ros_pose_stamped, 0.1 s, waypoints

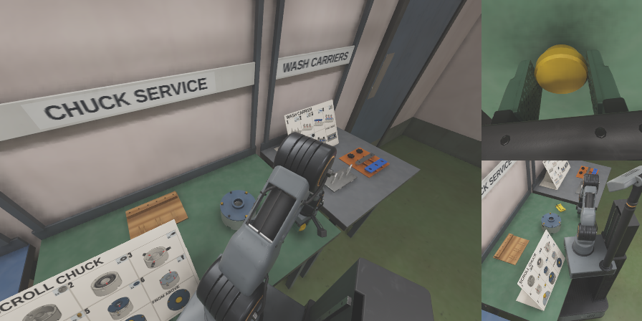R -16 -401 44, 0 1 -100, 46 89 0, 46. Base. Head -59 41. Camera -17 94 765, 39 -65 -65, -86 -51 0
pose: {position: {x: -0.0158, y: -0.4010, z: 0.0439}, orientation: {x: -0.237, y: -0.971, z: -0.002, w: 0.003}}
gripper: {position: 0.0459}
base: {forward: 0.0000, left: 0.0000, turn_left: 0.000}
head: {pan: -1.035, tilt: 0.713}

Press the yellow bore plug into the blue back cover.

pose: {position: {x: -0.0158, y: -0.4012, z: 0.0477}, orientation: {x: -0.238, y: -0.971, z: -0.002, w: 0.003}}
gripper: {position: 0.0363}
head: {pan: -1.031, tilt: 0.713}
